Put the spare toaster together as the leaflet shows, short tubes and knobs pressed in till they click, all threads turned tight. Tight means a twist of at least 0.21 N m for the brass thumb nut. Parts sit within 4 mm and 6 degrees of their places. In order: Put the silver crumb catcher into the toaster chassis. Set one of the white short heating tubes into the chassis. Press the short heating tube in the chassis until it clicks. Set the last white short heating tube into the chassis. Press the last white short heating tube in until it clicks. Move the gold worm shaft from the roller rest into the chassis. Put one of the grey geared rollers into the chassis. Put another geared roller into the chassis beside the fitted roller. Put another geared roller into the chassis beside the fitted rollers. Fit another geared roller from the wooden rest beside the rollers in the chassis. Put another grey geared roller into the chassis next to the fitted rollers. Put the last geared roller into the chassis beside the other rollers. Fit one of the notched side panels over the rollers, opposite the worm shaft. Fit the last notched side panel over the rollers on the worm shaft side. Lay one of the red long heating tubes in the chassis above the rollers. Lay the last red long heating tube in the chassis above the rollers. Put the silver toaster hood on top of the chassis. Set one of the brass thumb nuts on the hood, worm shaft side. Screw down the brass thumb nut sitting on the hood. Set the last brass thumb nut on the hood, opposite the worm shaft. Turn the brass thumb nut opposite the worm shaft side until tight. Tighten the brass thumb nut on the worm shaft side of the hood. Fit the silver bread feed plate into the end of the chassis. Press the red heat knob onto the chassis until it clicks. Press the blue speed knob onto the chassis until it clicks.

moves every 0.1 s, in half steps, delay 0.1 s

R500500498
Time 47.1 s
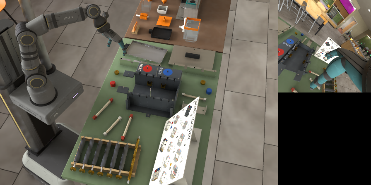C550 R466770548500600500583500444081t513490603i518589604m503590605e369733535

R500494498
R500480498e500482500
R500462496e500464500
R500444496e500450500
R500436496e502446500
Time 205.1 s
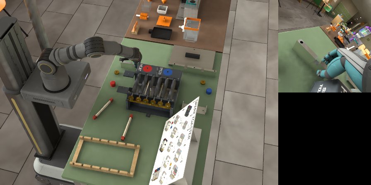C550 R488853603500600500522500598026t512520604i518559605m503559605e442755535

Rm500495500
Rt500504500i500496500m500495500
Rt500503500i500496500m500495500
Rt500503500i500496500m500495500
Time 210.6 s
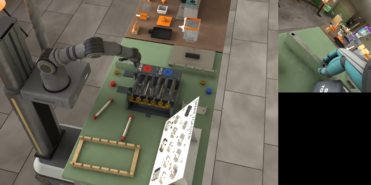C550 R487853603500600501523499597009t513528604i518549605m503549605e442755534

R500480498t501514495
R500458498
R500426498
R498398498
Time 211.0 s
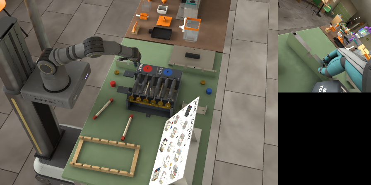C550 R487851603500600501523500597009t513528604i517550605m503549605e441753534

R498374498
R500360498
R504356490
R512362482e444438503
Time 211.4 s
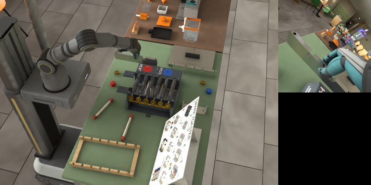C550 R487833603500600501523499597009t513528604i517550605m503549605e434742534

R529380461
R545404443500500500500
R565436419500502500500
R580462401
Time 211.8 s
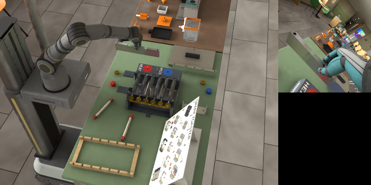C550 R492811596500600500523499597009t513528604i517550605m503549605e427734532

R588484388
R590494386500502500500t500513496m501493497
R586498390500504500500
R578500399
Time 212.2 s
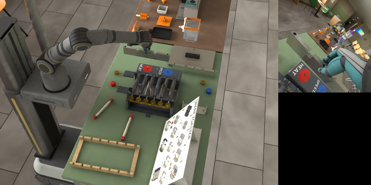C550 R504808581500600501524499597009t513528604i517550605m503549605e431738528

R561498419
R543498441498502500500
R525498466
hold
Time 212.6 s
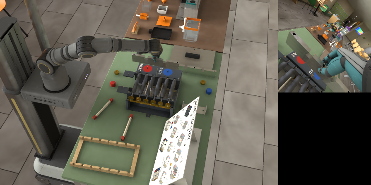C550 R516808566500600500525500597009t513527604i517549605m503549605e437747526

R504498494
hold
hold
hold
R500498498500498500500
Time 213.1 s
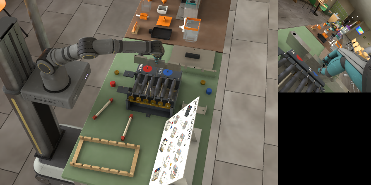C550 R517808565500600500526500597009t513527604i517549605m503549605e437748526

R500498498502494500500
R500500498502492500500
R500504500
R500508500502496502500
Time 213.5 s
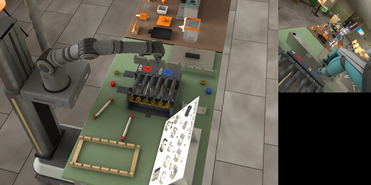C550 R517808565500600500522500597009t513527604i517549605m503549605e438749526

R500510500
R500512498t499514496
R500512498
R498514498
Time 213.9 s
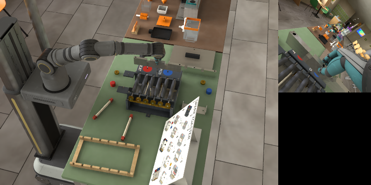C550 R517810565499600501522499598009t512527604i517549605m503549605e439750526

R498514498
R498514498
R500512498
R500512498
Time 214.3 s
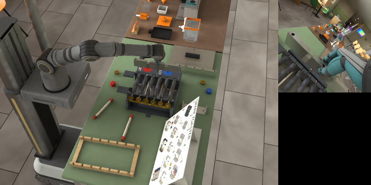C550 R517813565499600501522499598009t512527605i517549605m503549605e439751526

R500512498
R498512500
R498512500
R500512498
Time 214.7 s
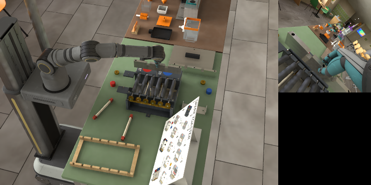C550 R517815565499600501522499598009t512527605i517549605m503549605e439752525

R500512498
R500514498
R498514500
R498514500
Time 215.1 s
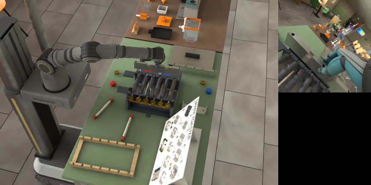C550 R517818565499600501522499598009t512527605i517549605m503549605e440753525

R498512498
R500512498
R500512498
R500512498
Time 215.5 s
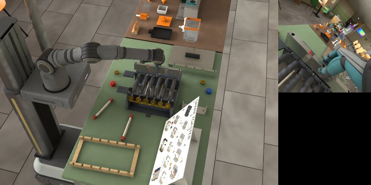C550 R517821565499600501522499598009t512527605i517549605m503549605e440754525

R498512498m501492496
R498512498
R498510500
hold
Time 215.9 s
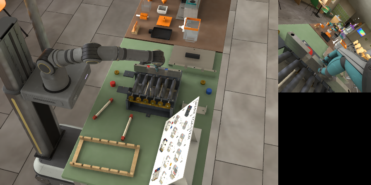C550 R517823565499600501522499598009t512527605i517549605m504549605e441755525

hold
hold
R500498498
hold
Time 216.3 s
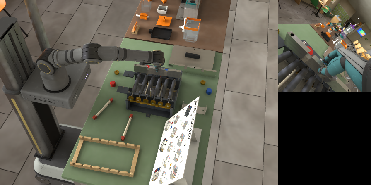C550 R517824565499600501522499598009t512527605i517549605m504549605e441755525

hold
R500500500496504500500
R500502502494508500500
R500504502494508500500
R498508500
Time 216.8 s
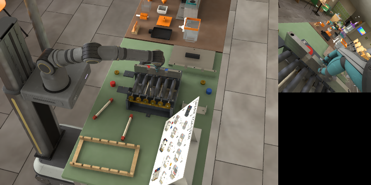C550 R517824566499600499525502597009t512527605i517549605m504549605e441754526

R498510498
R498512498
R500512498
R500514498
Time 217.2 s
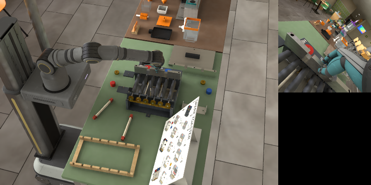C550 R517826565499600498525502597009t512527605i517549605m504549605e441755526

R500512500
R500508500
hold
Rt501514495i500493497
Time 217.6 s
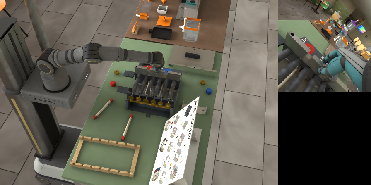C550 R517828566499600498526502597009t512527605i517549605m504549605e441756526

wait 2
R498502498t500507498i500497499m500496498
Rt499500500i499500500m500500501
Rt500499500i500501500m500501500
Rt500499500i500502500m500502500
Rt500498500i500502500m500502499
Rt500498500i500503500m500503500
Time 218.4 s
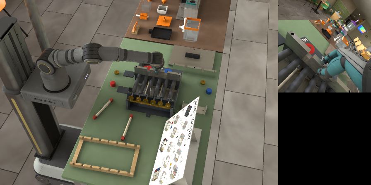C550 R517828565499600498525502597013t512525605i518551605m504550605e441756525

Rt500496500i500505500m500505500
Rt501498499m500505500
Rt501499500
hold
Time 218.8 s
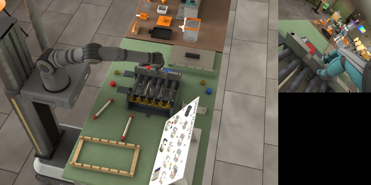C550 R517829565499600498525502597021t512522604i518556605m504556605e441756525

R500488500
R500468500i500501500
R500438498t500498500i500503500m499502500
R500410498
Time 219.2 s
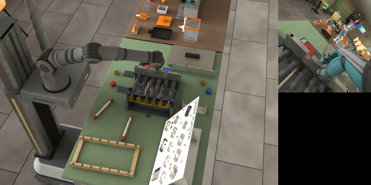C550 R517826566499600498525502597022t513522605i518556605m504557605e441755526

R500400498
R498412498
R498438500
R500464500
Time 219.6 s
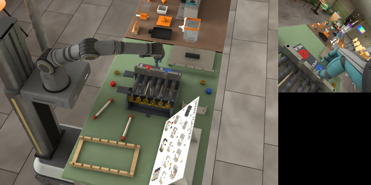C550 R517810565499600498526502597026t512520605i518559605m503558605e438749527

R500484500
hold
hold
hold
B501502500
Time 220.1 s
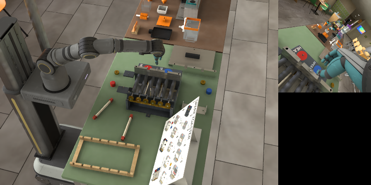C550 R517808566499600498525502597026t512520605i518559605m503558605e438748527

B505509500
B511519500
B517529500
B521537499
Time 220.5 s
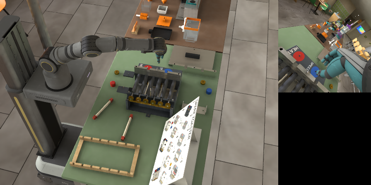C550 R523808571499600498526502597026t512520605i518559605m503558605e444748533

B525544499
R500500500 B529550500
B532555500
B533557499
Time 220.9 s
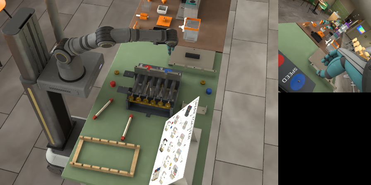C550 R538808586499600498526502597026t512520605i518559605m503558605e456748545

B533557499
B532556499
B531553499
B528548500
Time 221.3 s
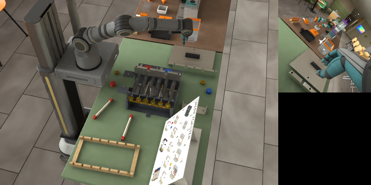C550 R558808606499600498526502597026t512520605i518559605m503558605e476748565

B524542500
B520535499
B515526499
B509516500
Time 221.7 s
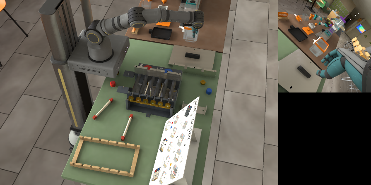C550 R573808620499600498526502597026t512520605i518559605m503558605e492748580

hold
hold
hold
hold
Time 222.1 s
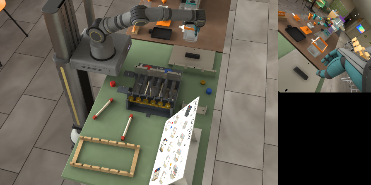C550 R574808621499600498526502597026t512520605i518559605m503558605e495748584

hold
R498514486
R497534470
R495564446
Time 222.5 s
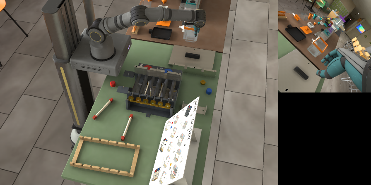C550 R574809621499600498526502597026t512520605i518559605m503558605e495748583

R495588426502500500500
R494608410
R492618402502502498500
R492618402502502498500
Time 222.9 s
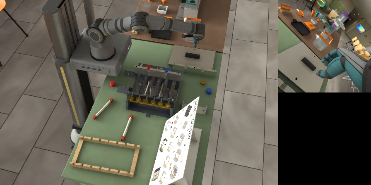C550 R574824609499600499526501597026t512520605i518559605m503558605e495753578

R492610408
R493588426
R495566446
R497538470
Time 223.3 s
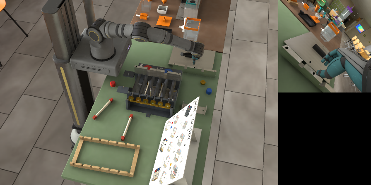C550 R572841595500600500527500596026t512520605i518559605m503558605e496763570

hold
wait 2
R500498498
hold
R502506500
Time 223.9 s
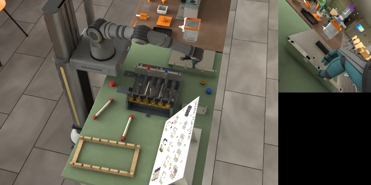C550 R572845592500600500527500596026t512520605i518559605m503558605e497766569

R504524502502500498500
R506538502
R504546502
R502538500
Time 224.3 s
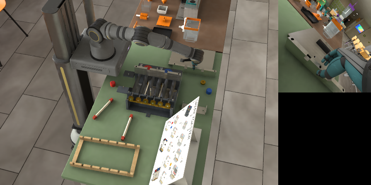C550 R573850593500600500527499596026t512520605i518559605m503558605e498770569

R500526500
hold
hold
Rt500506500i500496500m500496500
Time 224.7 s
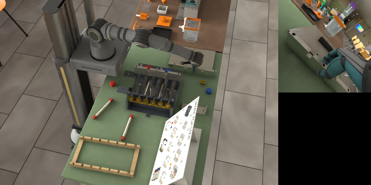C550 R573853593500600500527499596026t512520605i518559605m503558605e498772569

hold
Rt500506499m500496500
Rt500505500i500496500m500495500
Rt500504500
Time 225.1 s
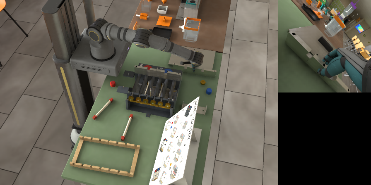C550 R573853593500600500527499596016t513526604i518555605m503554605e498772569

Rt500503500i500496500m500495500
Rt500501500i500496500m501500500
Rt500499500i500496500
Rt501506498i500498499m500498499
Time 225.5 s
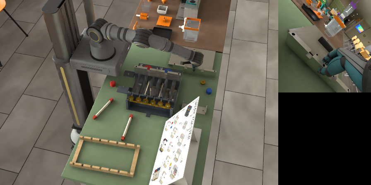C550 R573853593501600500527499596012t513527605i518551605m503552606e498772569

Rt501512496i499496498m500495498
Rt502517494i499493497m500494498
Rt501515495i499492497
hold
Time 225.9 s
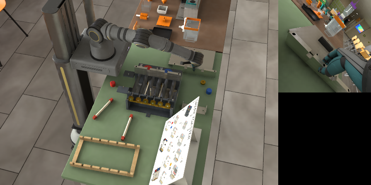C550 R573853593500600500527499596009t513530604i517551605m503551605e498772569

hold
R500478500
R500456500
R500420498
R500390498
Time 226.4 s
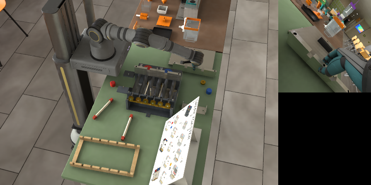C550 R573851593500600500527500596009t513530604i517551605m503551605e498770569

R498366498
R498352500
R498348500
R496348498500504500500
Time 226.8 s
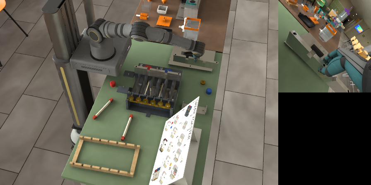C550 R573831593501600500527499596009t513530604i517551605m503551605e495759569

R488360490500516500500
R476376478500530500500
R463402463500548502500
R451426451502564502500
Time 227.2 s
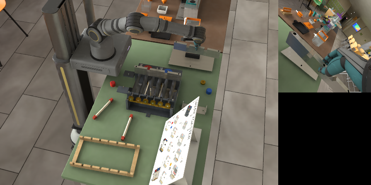C550 R572808591501600500534500594009t513530604i517551605m503551605e488747570

R443454445500576500500
R437474441500582500500
R437488439500584500500
R437494439500584502500
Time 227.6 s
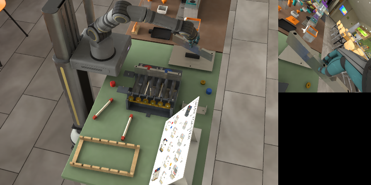C550 R563798583501600500567499574009t513530604i517551605m503551605e473731572

R437498439500582502500
R437498439500582502500
R439498437500582500500
R439498439500584500500
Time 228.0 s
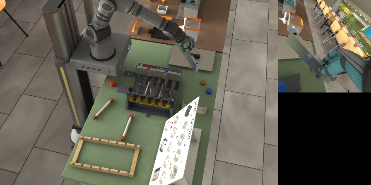C550 R553798573500600500594500535009t513530604i517551605m503551605e460721580

R439498439500584500500t500513495i500492497m500494497
R439498441500584500500
R439498441500582500500
R439496439500582500500
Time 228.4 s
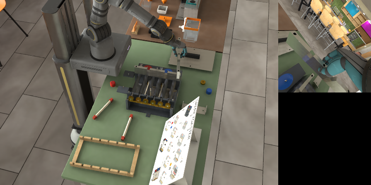C550 R543798564500600500599500488009t512529604i517551605m503551605e451717590

R439496439500582500500
R441496439500584500500
R441498439498584500500
R441498439498584502500
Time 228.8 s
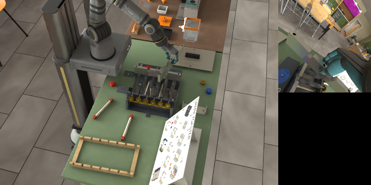C550 R533798554500600501583500445009t512529604i517551605m503551605e446716596

R441498437498584502500
R439498437498586500500
R439498437498586500500
R439498439498586500500
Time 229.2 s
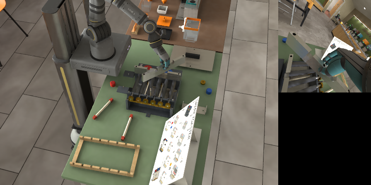C550 R523798544500600501549501413009t512529604i517551605m503551605e445716597

R439502437500584502500
R441510439500582502500
R447524445500574502500
R457538455498562500500
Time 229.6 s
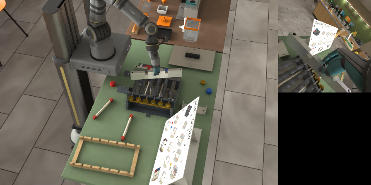C550 R513799534500600501503501400009t512529604i517551605m503551605e447716593

R473546471498540500500
R484546484498522500500
R494534494
hold
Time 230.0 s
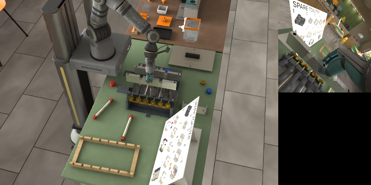C550 R507805529500600500476500403009t512529604i517551605m503551605e452718587

hold
hold
hold
hold
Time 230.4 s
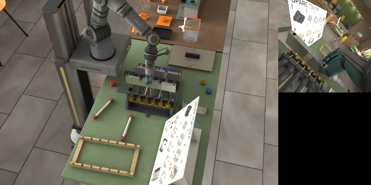C550 R507808528500600500474500403009t512529604i517551605m503551605e453718586

hold
hold
R502500500
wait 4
R500504498502500500500
R500508500502498500500
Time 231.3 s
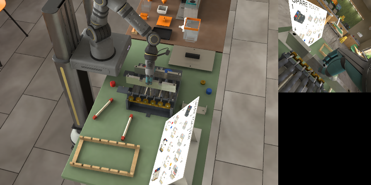C550 R507808529500600500474500403009t512529604i517551605m503551605e453718586

R498512500
R498512500
R500514498
R500514498
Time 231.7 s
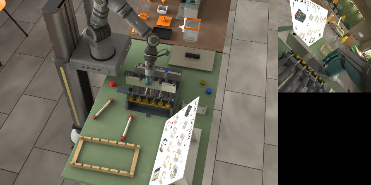C550 R507810529500600501475501403009t512529604i517551605m503551605e454719585

R500514498
R500514500
R500514500
R500514500
